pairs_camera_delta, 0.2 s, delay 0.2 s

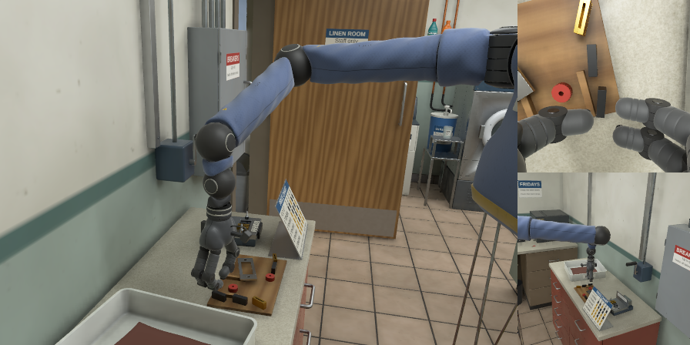R -101 273 1062, -3 95 30, -48 25 -84, 19, tips 0 -21 159, 15 20 160, -15 20 160. Camera 650, 3 -95 -30

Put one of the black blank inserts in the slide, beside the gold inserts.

position x=+0 y=-1 z=+2 rotation rx=+0.0 ry=+0.0 rz=+0.0 grip=-1 thumb thumb_x=+0 thumb_y=+0 thumb_z=+0 index index_x=+0 index_y=+0 index_z=+0 middle middle_x=+0 middle_y=+0 middle_z=+0
